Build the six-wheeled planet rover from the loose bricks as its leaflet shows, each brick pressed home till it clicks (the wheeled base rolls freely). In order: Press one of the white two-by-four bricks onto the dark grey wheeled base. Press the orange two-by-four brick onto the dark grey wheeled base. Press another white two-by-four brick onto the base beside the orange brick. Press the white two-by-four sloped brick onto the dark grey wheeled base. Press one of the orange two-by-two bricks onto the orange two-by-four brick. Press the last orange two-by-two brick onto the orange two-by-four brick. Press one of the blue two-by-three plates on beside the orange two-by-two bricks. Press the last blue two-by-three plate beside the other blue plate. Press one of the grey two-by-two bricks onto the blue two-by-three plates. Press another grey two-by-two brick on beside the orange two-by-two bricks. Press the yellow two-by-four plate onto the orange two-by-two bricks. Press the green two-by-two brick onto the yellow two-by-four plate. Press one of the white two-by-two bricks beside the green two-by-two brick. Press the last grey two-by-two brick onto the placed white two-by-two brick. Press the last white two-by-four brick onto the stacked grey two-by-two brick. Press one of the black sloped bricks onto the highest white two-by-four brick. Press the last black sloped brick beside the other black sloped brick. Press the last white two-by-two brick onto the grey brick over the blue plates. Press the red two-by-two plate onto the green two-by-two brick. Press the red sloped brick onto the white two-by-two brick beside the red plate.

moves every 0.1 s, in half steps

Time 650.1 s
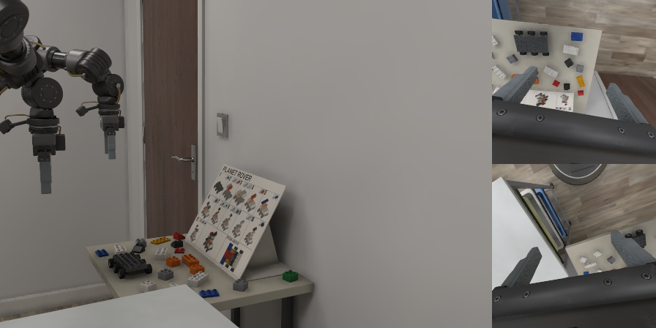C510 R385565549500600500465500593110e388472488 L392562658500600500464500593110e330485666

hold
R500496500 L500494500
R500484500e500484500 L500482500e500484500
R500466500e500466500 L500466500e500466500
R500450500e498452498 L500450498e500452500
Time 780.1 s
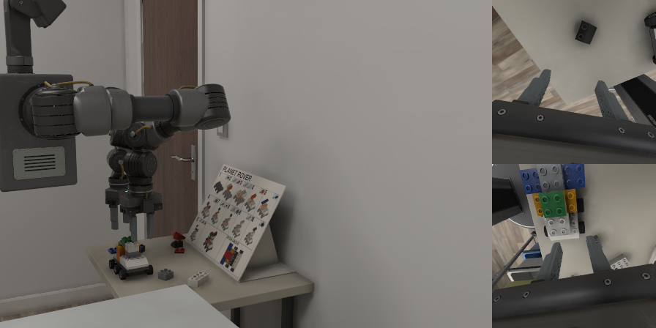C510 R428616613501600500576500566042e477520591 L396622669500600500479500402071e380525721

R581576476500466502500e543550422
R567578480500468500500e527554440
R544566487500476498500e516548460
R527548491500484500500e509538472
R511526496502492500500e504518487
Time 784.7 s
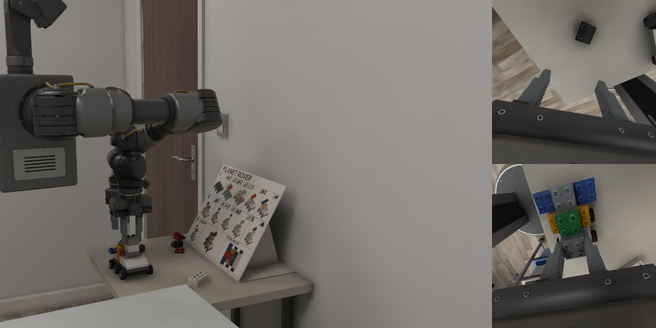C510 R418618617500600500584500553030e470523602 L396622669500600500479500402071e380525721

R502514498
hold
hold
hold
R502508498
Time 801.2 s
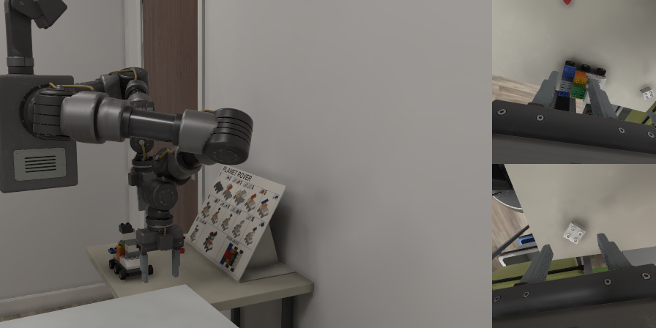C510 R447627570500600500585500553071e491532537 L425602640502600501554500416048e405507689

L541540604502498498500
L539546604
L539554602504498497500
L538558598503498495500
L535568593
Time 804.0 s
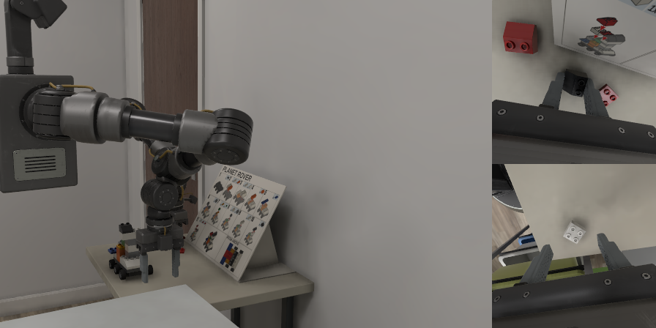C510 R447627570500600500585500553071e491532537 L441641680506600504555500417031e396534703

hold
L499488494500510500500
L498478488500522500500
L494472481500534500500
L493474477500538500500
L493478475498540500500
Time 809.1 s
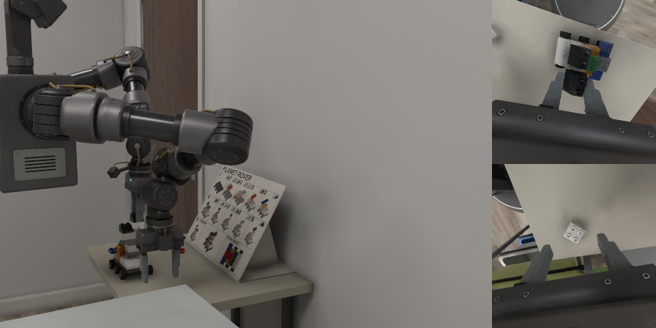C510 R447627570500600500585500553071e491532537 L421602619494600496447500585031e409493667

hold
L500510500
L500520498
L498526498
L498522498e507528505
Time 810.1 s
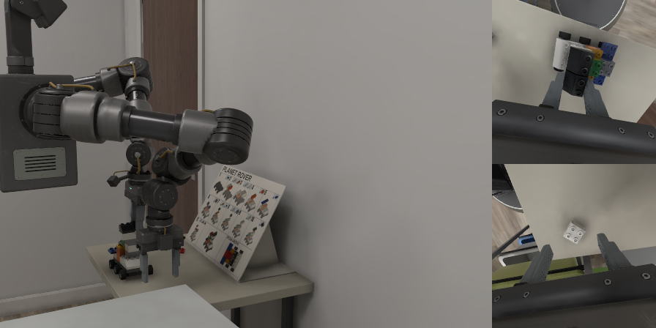C510 R447627570500600500585500553071e491532537 L421609619494600496447500585031e411501668

L498518498
hold
L496514501
hold
hold
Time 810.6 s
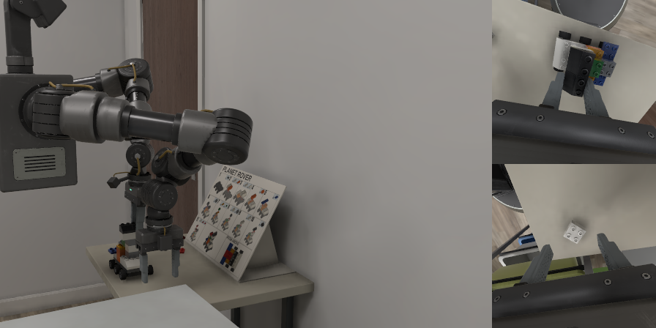C510 R447627570500600500585500553071e491532537 L421609618494600496447500585031e411502668

hold
L496512501
L496506501
R500500500500498500477 L498502500500500500510
R500504500500486500500 L498500500500500500508
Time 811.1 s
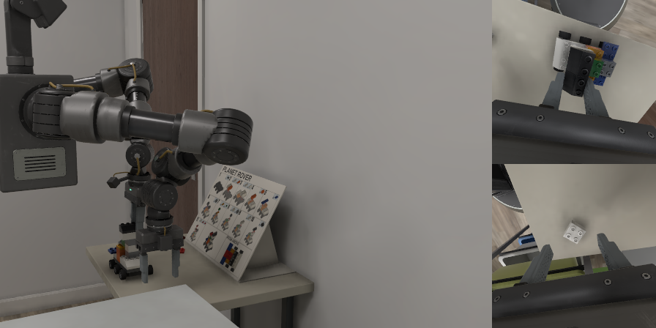C510 R447627570500600500585500553071e491532537 L421609619494600496447500585031e411502668

R500508500500472500500 L498496500
R500510500500464500500 L498476500
R500512500500462500500 L503458505500498500500
R498512500500462500500 L517464535500486500500
R498512500500462500500 L535488571502470500500
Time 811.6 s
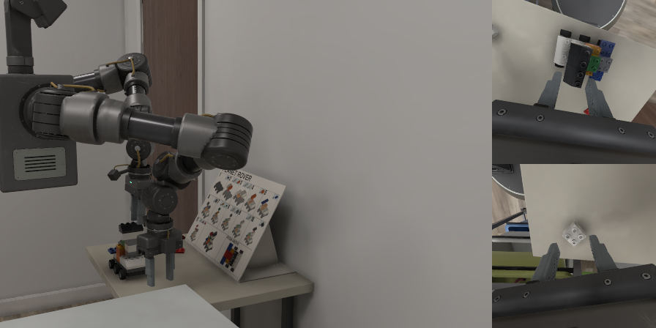C510 R447630569500600500566500575048e491535536 L422604621495600496444500583039e410497671

R500512502500462500500 L545516593502462498500
R502512502500462500500 L548536596504460497500
R500512500500462500500 L545546593504460497500
R500512500500462500500 L545550589504460497500
R500512500500464500500 L542552587504460497500
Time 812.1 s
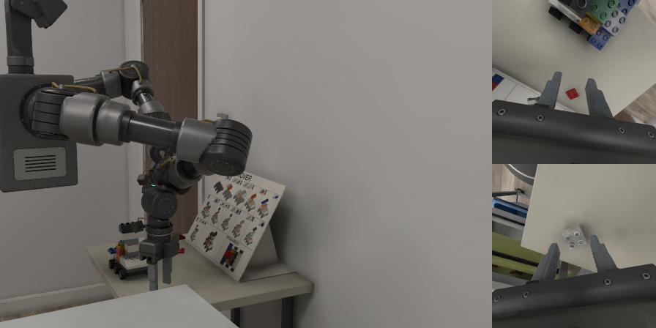C510 R447633570500600500538500593048e490538535 L434612643497600497419500559039e406504685

R500512500500468500500e500508498 L542554587504460497500
R498508500500480500500e502502500 L542554585504460497500
L538552576504464497500
R500500500500498500500 L528544560504474497500
R500500498 L521534543504484497500
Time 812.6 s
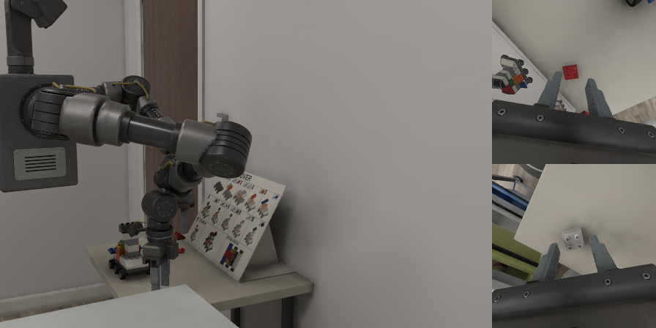C510 R447634570500600500523500597048e490539535 L443624662499600499406500533039e404516691

L511518522
hold
L500500500500500500500
hold
hold
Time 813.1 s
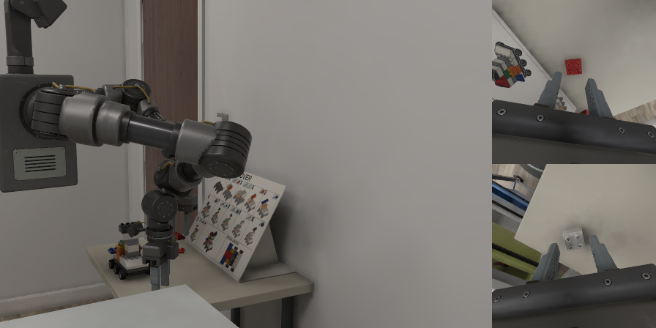C510 R447634570500600500523500597048e490539535 L445627666500600500404500529039e404518691

R500516500
R500530502
R500534500
R500526500
R500514500
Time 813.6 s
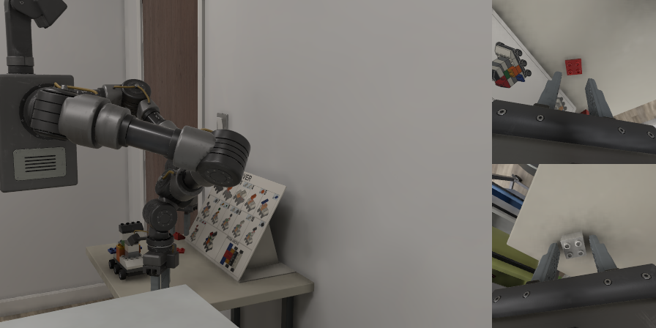C510 R447640570500600500523500597048e489543534 L445627666500600500404500529039e404518691

hold
R500500502
R500500500500500500472
hold
hold
hold
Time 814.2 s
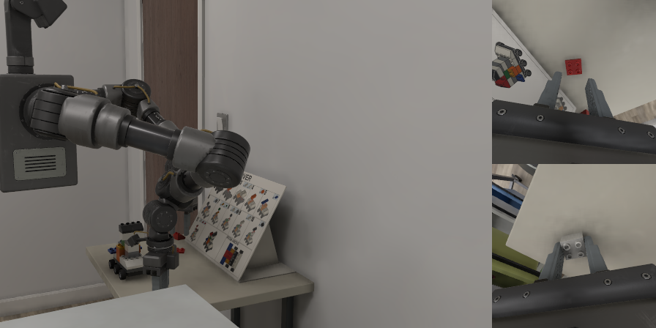C510 R447641570500600500523500597031e489544534 L445627666500600500404500529039e404518691

hold
hold
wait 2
R499476506500502500500
R499450516500506500500
R496428540500512500500
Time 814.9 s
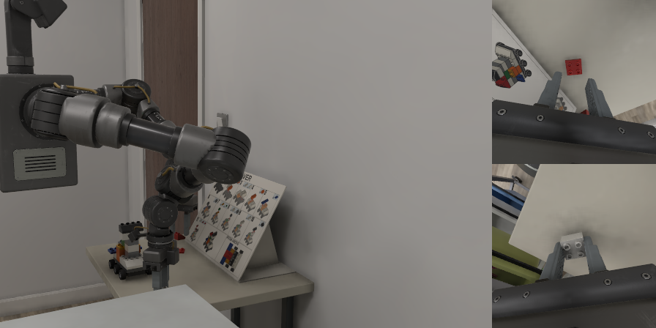C510 R447636571500600500524500597031e490541536 L445627666500600500404500529039e404518691

R492422563500520500500e510430588
R490424580500524498500
R489430588498524498500
R488434590498524500500
R486436593500526500500
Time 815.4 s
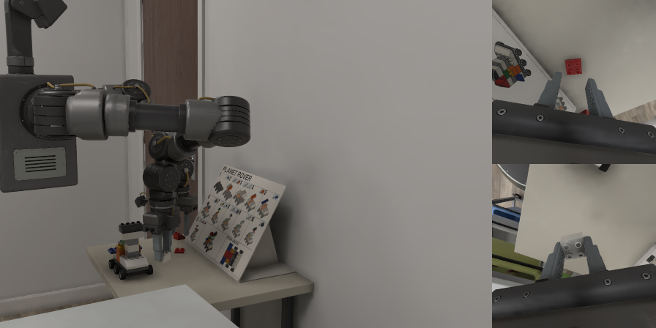C510 R445620588501600500540500591031e490524560 L445627666500600500404500529039e404518691

R482438593500528500500
R478440594500528500500e465428589
R470442594500528500500e455418591
R461446591500528498500e452428587
R448452584500528500500e449452582
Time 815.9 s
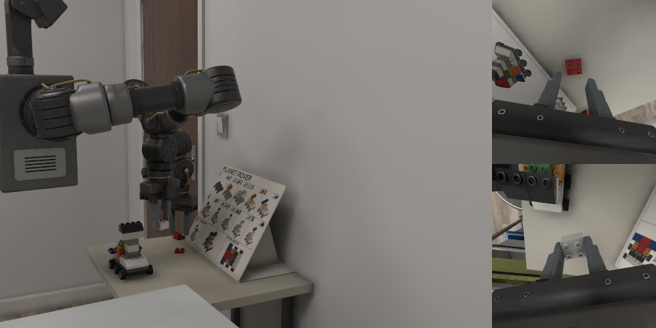C510 R439603613501600499563500577031e481506582 L445627666500600500404500529039e404518691

R435460574500526500500
R428472559502524500500
R425486544502522500500
R425502533502520502500
R427518525500518502500
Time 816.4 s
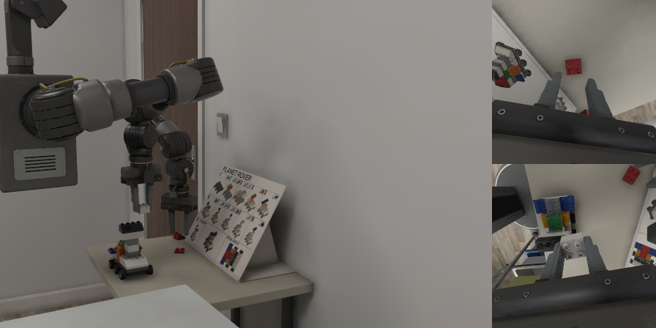C510 R422597628501600499578500563031e468502600 L445627666500600500404500529039e404518691

R436536517500516502500
R443550511500514500500
R458562506502510500500
R474562503502506500500
R488550500502504502500
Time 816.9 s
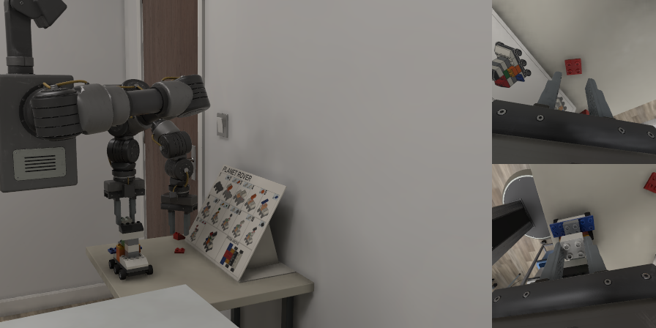C510 R409610631501600500584500554030e460514612 L445627666500600500404500529039e404518691

R496534499
R498516498500502500500
hold
R498500500
R500500500
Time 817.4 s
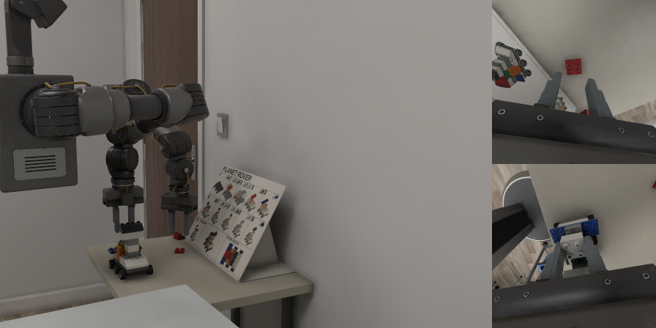C510 R409614631500600500585500553030e459518612 L445627666500600500404500529039e404518691

hold
hold
R502512500
R502522500
R502526500e500516502
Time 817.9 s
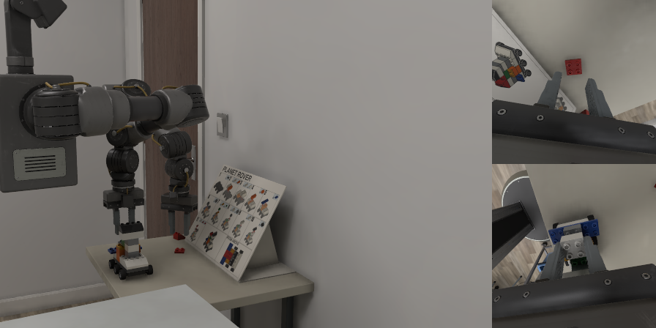C510 R409617631500600499585500553030e459520612 L445627666500600500404500529039e404518691

R502520498
R500516498
R500512498
R500510500
R500510500
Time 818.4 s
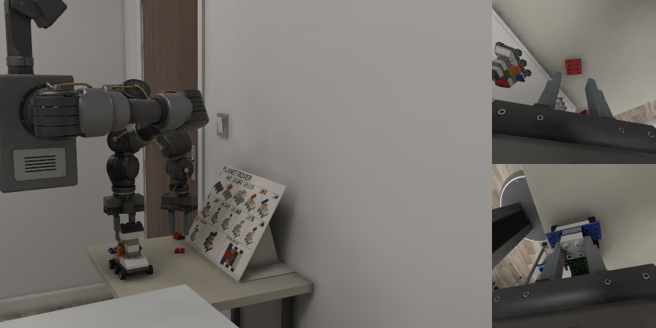C510 R409621630500600500585500553030e459523612 L445627666500600500404500529039e404518691

R500514500
R500518500498500500500
R500516500
hold
hold
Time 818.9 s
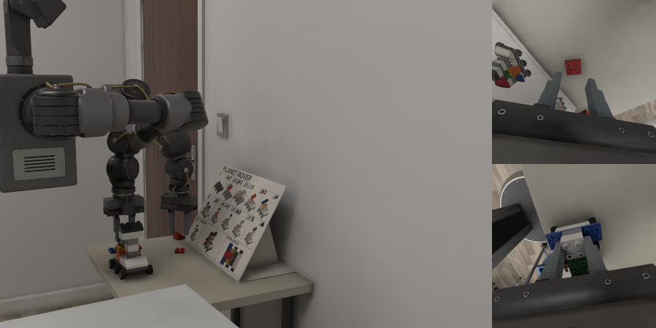C510 R409621631500600500585500553030e459524612 L445627666500600500404500529039e404518691

hold
hold
R502508498500500500500
R502502498500500500510 L500500502500498500509
R502500498500500500508 L500508502500488500500
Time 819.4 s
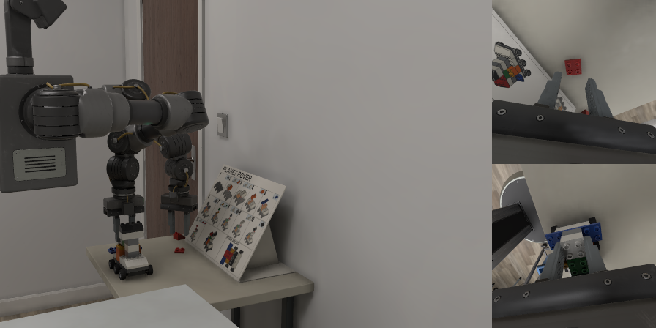C510 R409621631500600500585500553035e459524612 L445627666500600500404500528042e404518692

R500496500 L500518500500476500500
R498480498 L500524498500470500500
R497456496500502500500 L500524498500468500500
R491430486500514500500 L500524500500470500500
R486412470500526500500 L500524500500472500500
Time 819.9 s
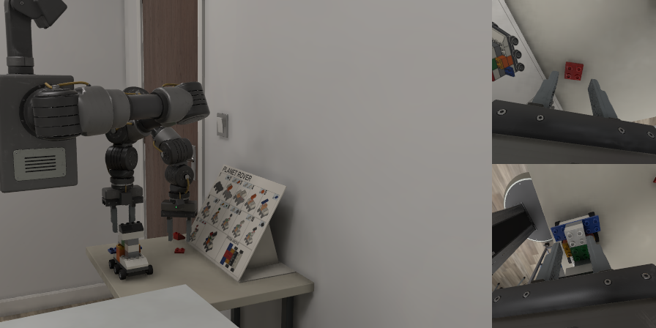C510 R408611629500600500588500548038e460518612 L445633666500600500400500503048e404524692

R499410455500532500500 L500514500
R521418445500532500500 L500506498500494500500
R545448432498534500500e544444444
R561476420498534500500
R569510417498534500500e561490427
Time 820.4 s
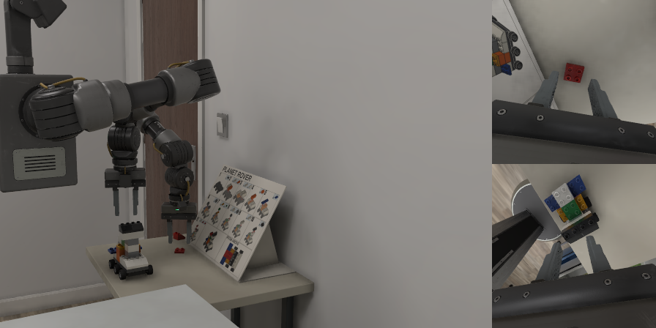C510 R416598613500600500598500521038e468503601 L445634666500600500400500498048e404526691

R567528419500532500500e557502427
R561540427500532500500e543496438
R552544432498530500500e513460465
R552550436498530500500e510466469
R556556436500532498500e545530438
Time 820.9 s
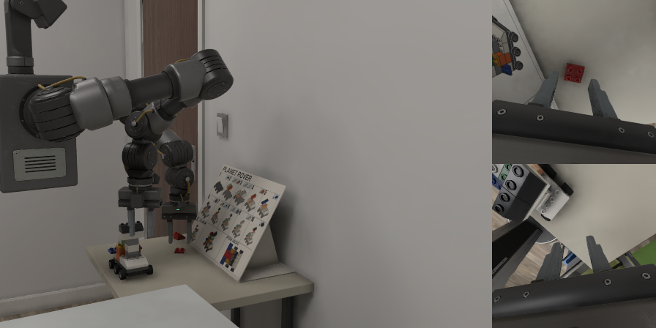C510 R429607597500600500600500497038e476498588 L445634666500600500400500498048e404526692

R553560438500532500500e572592400
R547564441500528500500e567616388
R536554454500520500500e545596409
R519540472500512500500e526566438
R508522488e510538467
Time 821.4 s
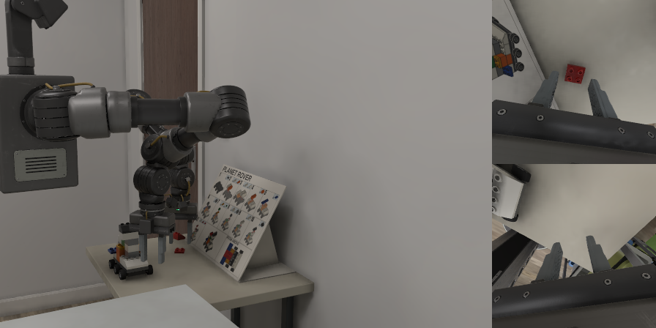C510 R440621584499600500597501476038e489520566 L445634665500600500400500498048e404526692

Re504516489 Le501496496
hold
hold
hold
hold
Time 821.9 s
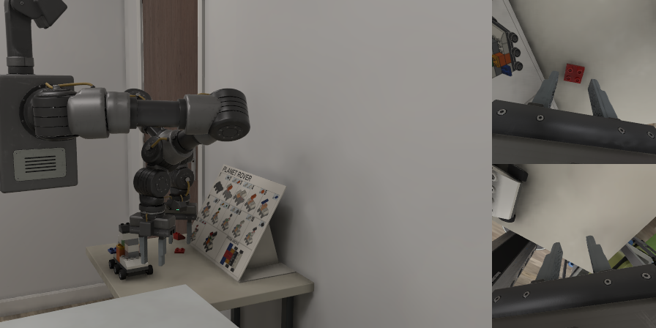C510 R440622583500600500597500476038e489522564 L445634665500600500400500498048e404526691

hold
R498498502 L498498502
R498498502 L498498502
hold
hold
L500504500
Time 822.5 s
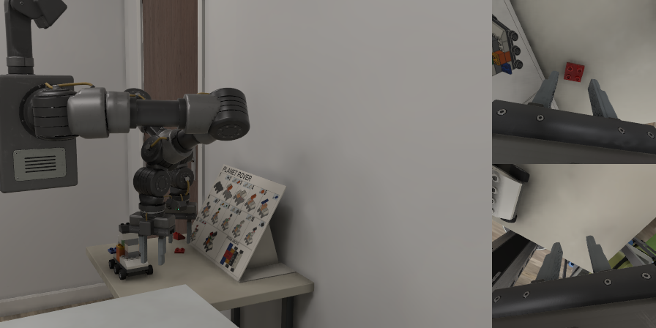C510 R439622584500600500597500476038e489521564 L445634666500600500400500498048e404526692

L500518500500498500500
L500536500
L500538500500498500500
L500530500
L500516500
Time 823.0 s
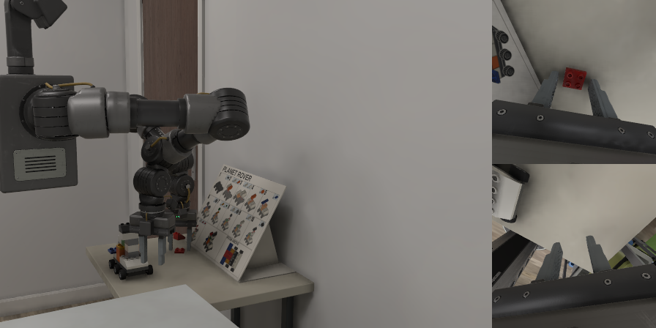C510 R439622584500600500597500476038e489521565 L445640666500600500400500497048e405531690

hold
hold
L500500502500500500472
L500500502
hold
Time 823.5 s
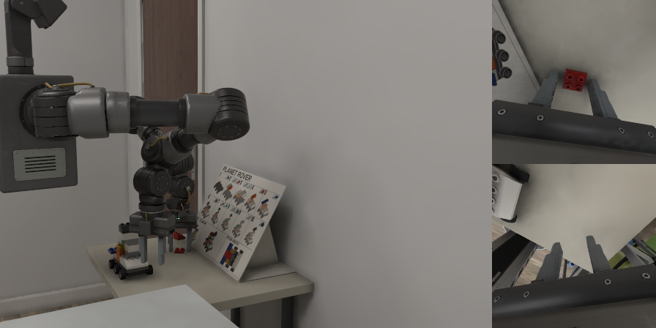C510 R439622584500600500597500476038e489521564 L445642666500600500400500497047e405532690

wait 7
L500500498
hold
hold
hold
L491480487500494498500
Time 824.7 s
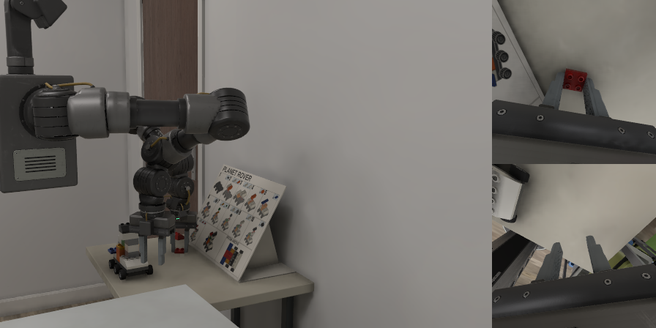C510 R439622584500600500597500476038e489521564 L445642666500600500400500497031e405532690

L480460471500488498500
L466438454500482500500
L455428440500478502500
L447422431500474502500
L445420428500472500500
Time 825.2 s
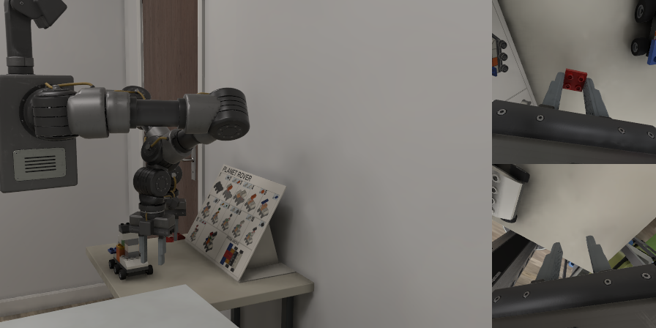C510 R439622584500600500597500476038e489521564 L436627654500600500402500481031e404522692

L447424429500472500500
L447424429500474502500
L444426426498474502500
L444430424498474502500
L444440426500474502500
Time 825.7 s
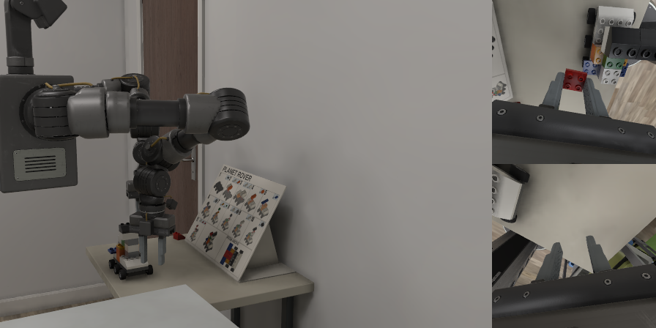C510 R439622584500600500597500476038e489521564 L423609637501600499409501459031e406511688

L447450429500476502500e518462449
L458472443500482500500
L469494459500490500500
L483504479
L494504493
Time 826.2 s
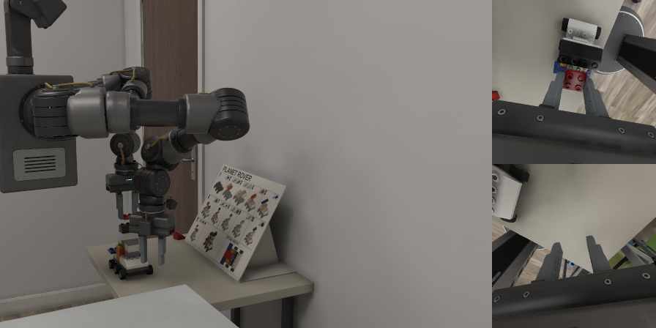C510 R439622584500600500597500476038e489521564 L413602624501600500415501447031e409507679

hold
hold
hold
L498504500
L498512500
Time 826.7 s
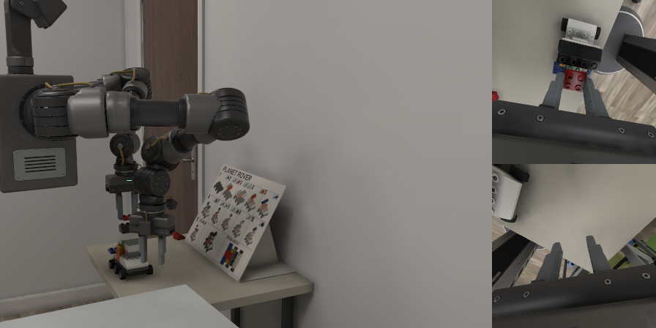C510 R439622584500600500597500476038e489521564 L413603624501600500415501447031e409507679

L498530500
L500542500
L500548498
L500544498
L502534498
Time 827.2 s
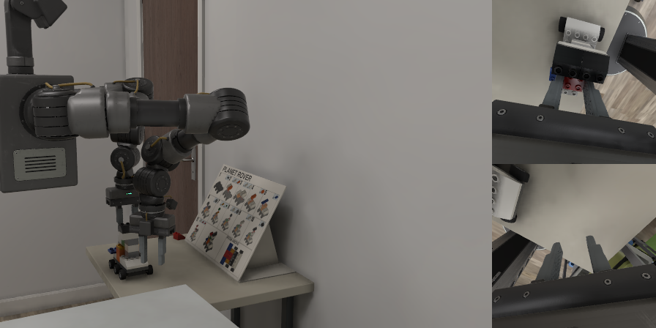C510 R439622584500600500597500476038e489521564 L413613624500600500415500447031e410516678

L502524498
L502516498
L500512498
L498510500
L498512500
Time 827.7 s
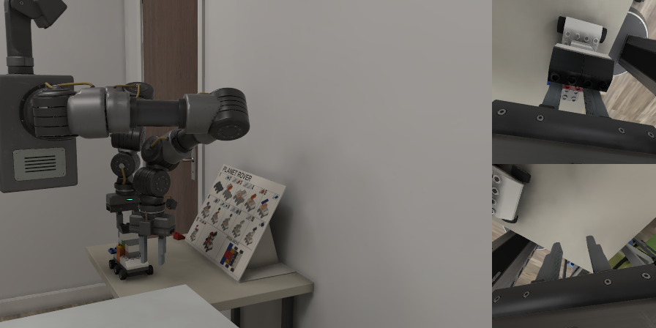C510 R439622584500600500597500476038e489521564 L413617623501600500415501447031e411519677

L498516502500498502500
L498520502
L498520502
hold
hold
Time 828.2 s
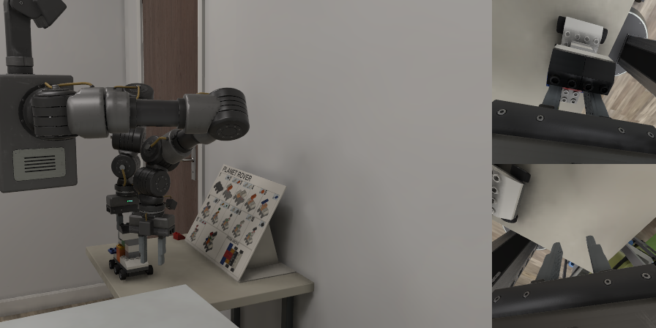C510 R439622584500600500597500476038e489521564 L413618623500600500415500447031e411520677

L498514502
hold
L498510502
L498504502500500500500
L498500502500500500510
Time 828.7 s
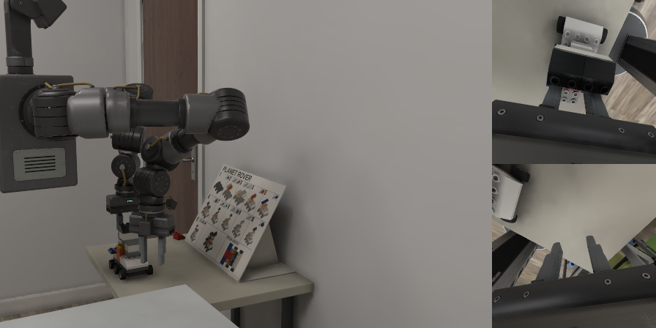C510 R439622584500600500597500476038e489522564 L413618624500600500415500447031e411520677

L500500500500500500508
L500500500
hold
L498486500
L500464500
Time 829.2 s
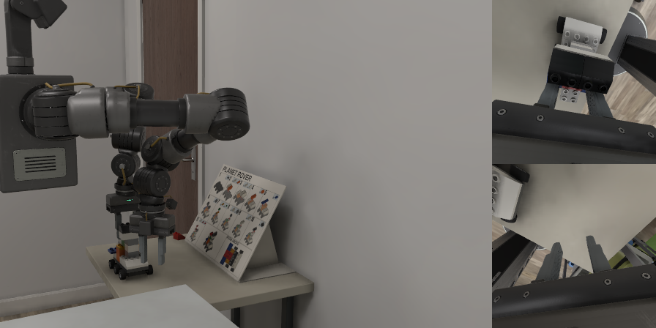C510 R439622584500600500597500476038e489521564 L413616624500600500415500447039e411520677

L504444509
L507432523
L514450548500498500500
L524486579500496500500
L532520600500494500509
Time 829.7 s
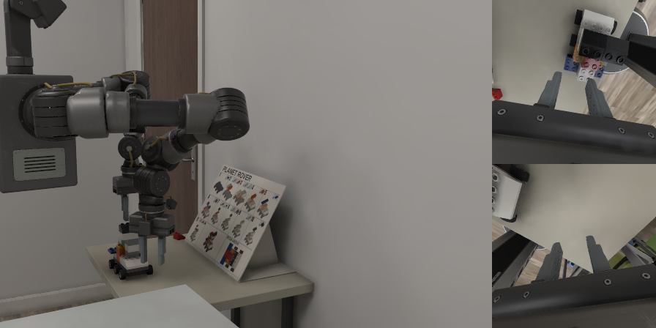C510 R439622584500600500597500476038e489521564 L416606632500600500416500446039e406510686

L534534607500494500500e460516575
L534538607500494500500e459516570
L533538602500494500500
L533540602500494500500
L533540602500494500500
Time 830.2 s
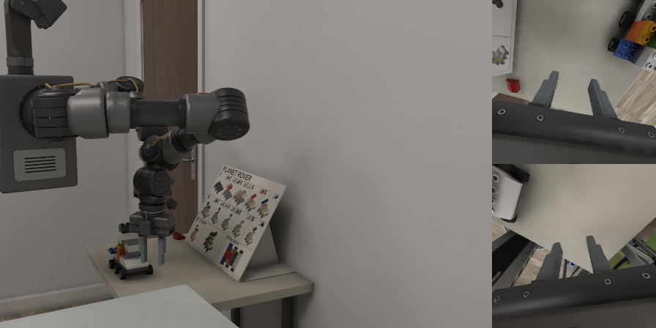C510 R439622584500600500597500476038e489521564 L426616661500600499419500441048e397515703

L531542604500494500500
L533542603502494500500
L532542600502494498500
L532544600502494498500
L532544598500494498500
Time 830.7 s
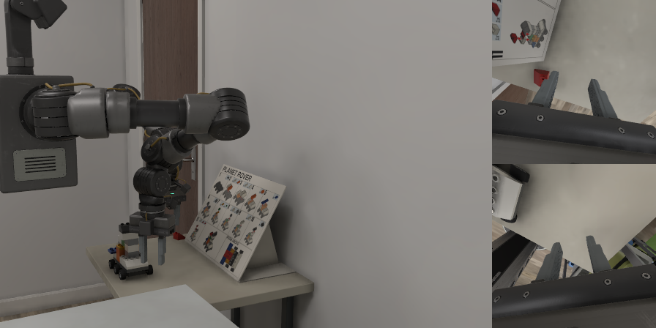C510 R439622584500600500597500476038e489521565 L434627686500600500422500437048e390522711

L529544594500494500500
L524538579
L518528558
L513516534
L505508515
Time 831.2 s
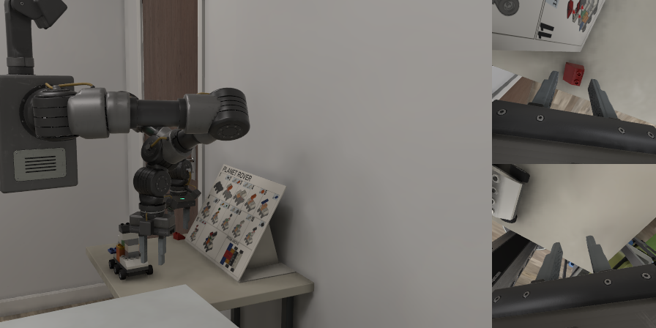C510 R439622584500600500597500476038e489521565 L439634702500600500424500435048e390528711

hold
hold
hold
L502516500500498500500
L502532500
L500538498
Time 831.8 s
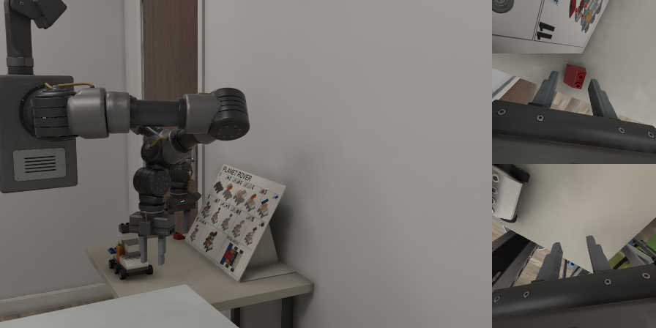C510 R439622584500600500597500476038e489521565 L440637702500600500424500435048e390531710

L500530500
L500518500
hold
hold
L498498500500500500472
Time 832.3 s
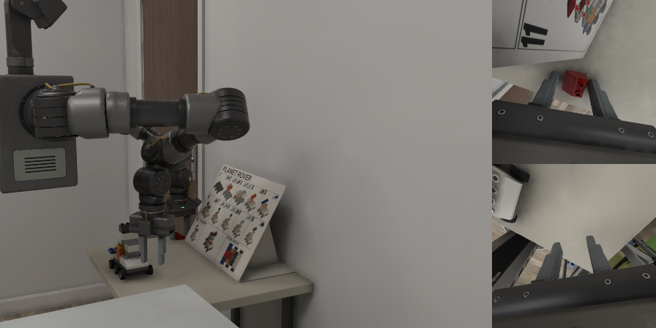C510 R439622584500600500597500476038e489521564 L440642701500600500424500435048e391534709

hold
hold
L500500500
hold
hold
L500500500
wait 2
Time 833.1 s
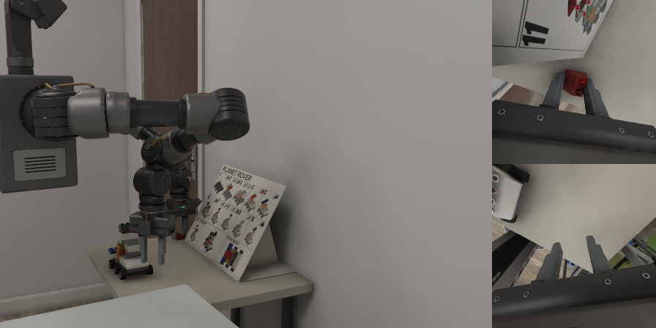C510 R439622584500600500597500476038e489521564 L439641702500600500424500435031e391534709

L491488498
L482476491
L467476486
L455486480500500500500
L458502486
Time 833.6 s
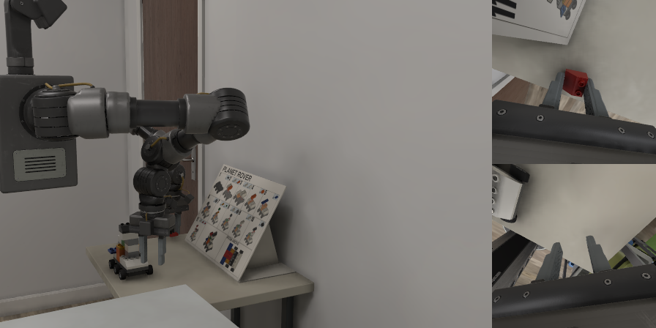C510 R439622584500600500597500476038e489521564 L432638699500600500424500435031e387531714

L474514491
L489522494
L495520497
hold
L500504500
